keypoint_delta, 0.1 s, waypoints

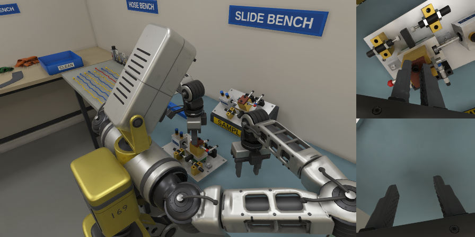R 197 572 515, 0 100 0, 99 0 12, 50. L 29 535 653, 0 100 0, 4 0 100, 14. Base. Camera 659, -3 55 83, 100 6 0

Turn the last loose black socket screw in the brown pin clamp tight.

R500500500500501500500501500 L500499499484501498517501505 B500500500
